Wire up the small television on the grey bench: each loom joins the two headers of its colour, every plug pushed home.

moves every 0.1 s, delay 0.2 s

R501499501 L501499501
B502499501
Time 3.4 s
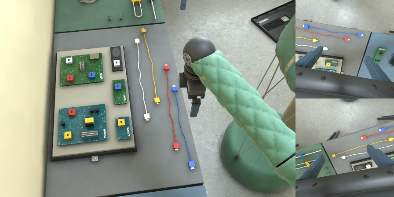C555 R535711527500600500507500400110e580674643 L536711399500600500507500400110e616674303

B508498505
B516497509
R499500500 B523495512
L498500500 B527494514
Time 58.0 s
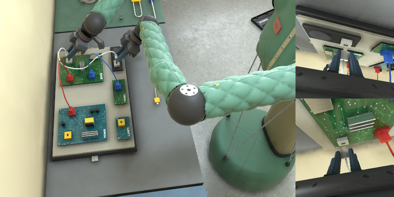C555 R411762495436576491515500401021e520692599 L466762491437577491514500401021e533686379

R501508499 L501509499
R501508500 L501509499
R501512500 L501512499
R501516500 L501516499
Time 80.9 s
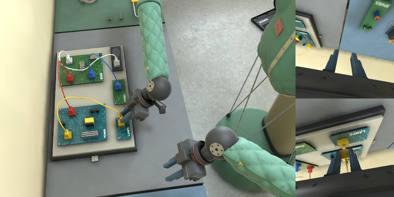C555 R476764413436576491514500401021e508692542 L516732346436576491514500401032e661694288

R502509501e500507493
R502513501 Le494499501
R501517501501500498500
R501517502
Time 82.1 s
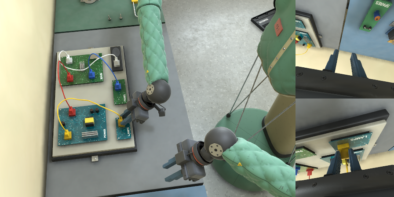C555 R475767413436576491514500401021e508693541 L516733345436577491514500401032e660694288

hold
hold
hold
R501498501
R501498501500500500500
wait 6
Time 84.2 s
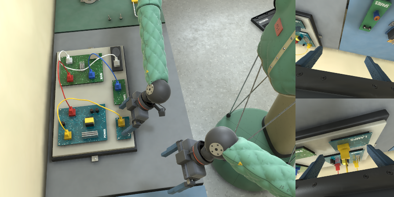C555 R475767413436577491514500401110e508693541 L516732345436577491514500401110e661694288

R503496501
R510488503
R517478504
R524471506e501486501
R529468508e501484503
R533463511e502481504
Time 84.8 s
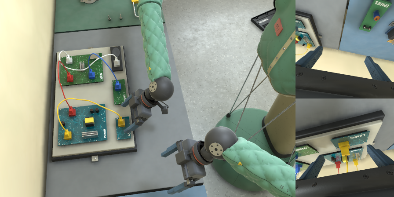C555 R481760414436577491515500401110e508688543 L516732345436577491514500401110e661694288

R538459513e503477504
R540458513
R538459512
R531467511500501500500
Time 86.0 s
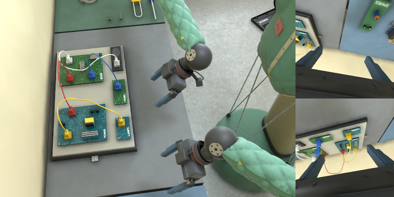C555 R507732423436576491514500401110e511672549 L516732345436577491514500401110e660694288

hold
hold
hold
hold
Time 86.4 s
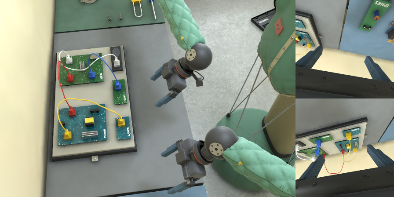C555 R507732423436576491514500401110e511672549 L516732345436577491514500401110e660694288

hold
hold
hold
hold
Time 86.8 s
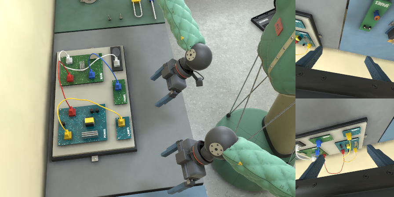C555 R507732423436576491514500401110e511672549 L516732345436577491514500401110e660694288

done
